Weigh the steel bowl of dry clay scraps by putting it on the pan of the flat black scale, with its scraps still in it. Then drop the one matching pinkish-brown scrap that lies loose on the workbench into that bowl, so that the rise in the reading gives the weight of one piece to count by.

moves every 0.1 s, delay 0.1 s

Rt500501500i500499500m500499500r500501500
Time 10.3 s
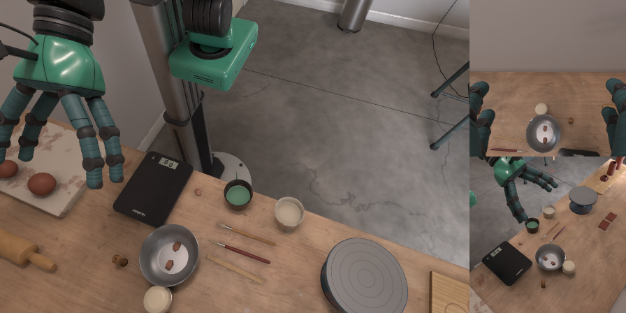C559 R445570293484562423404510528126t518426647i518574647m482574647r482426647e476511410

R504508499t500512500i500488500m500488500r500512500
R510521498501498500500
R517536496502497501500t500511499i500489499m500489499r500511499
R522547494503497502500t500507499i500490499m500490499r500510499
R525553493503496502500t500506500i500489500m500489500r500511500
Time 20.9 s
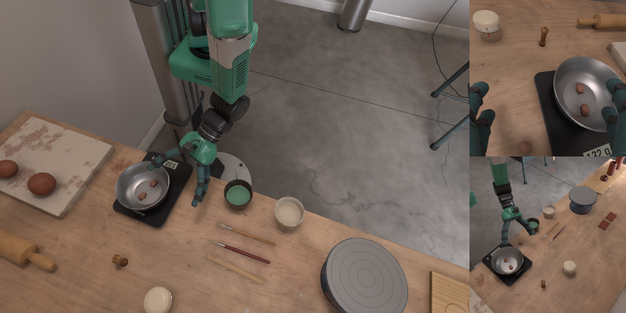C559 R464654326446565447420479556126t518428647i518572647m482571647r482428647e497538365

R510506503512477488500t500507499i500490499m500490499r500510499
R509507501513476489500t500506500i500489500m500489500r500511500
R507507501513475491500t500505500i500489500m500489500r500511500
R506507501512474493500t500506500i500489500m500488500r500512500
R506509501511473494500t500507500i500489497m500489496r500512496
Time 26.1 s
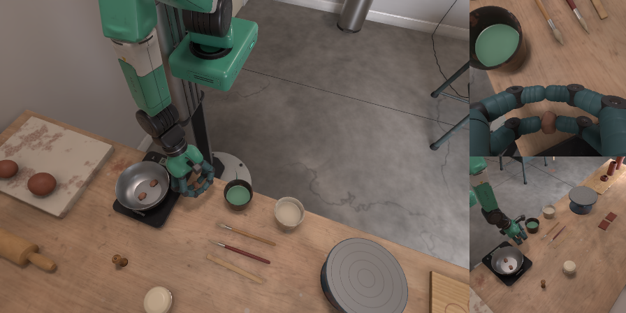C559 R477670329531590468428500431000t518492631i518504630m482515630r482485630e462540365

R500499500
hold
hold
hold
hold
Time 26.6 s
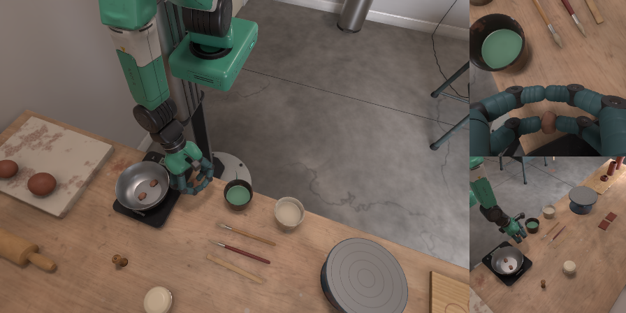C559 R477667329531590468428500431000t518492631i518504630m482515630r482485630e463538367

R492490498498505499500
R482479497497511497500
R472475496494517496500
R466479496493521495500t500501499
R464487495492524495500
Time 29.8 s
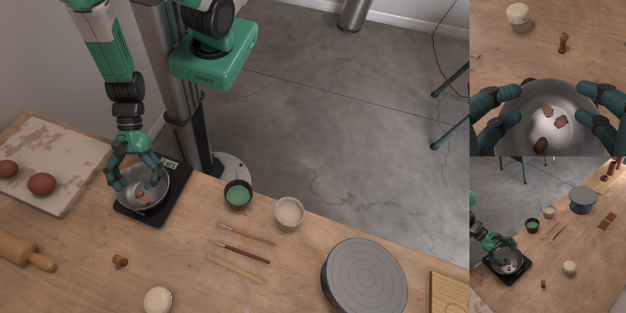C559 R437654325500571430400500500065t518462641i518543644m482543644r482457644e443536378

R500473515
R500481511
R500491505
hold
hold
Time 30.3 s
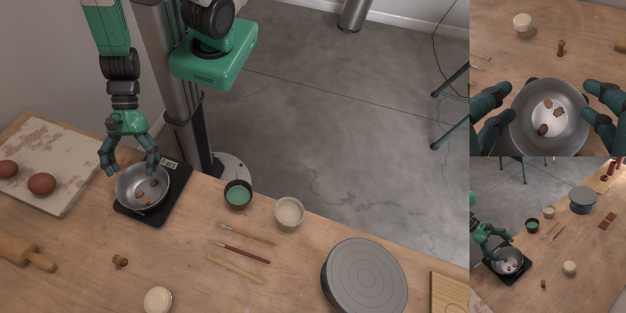C559 R437644330500571430400500500079t518453646i518548646m482548647r482452647e448526389

hold
hold
hold
hold
hold
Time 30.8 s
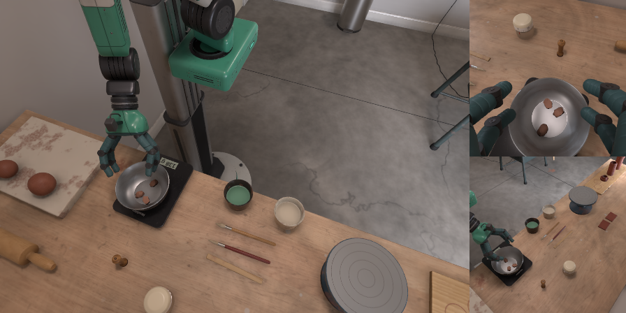C559 R437644330500571430400500500079t518453646i518548646m482548647r482452647e448526389

hold
hold
hold
hold
hold
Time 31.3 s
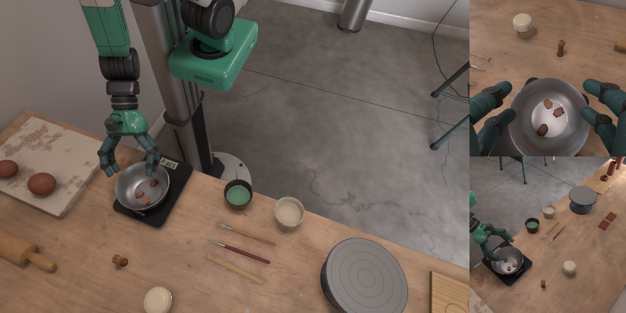C559 R437644330500571430400500500079t518453646i518548646m482548647r482452647e448526389

done
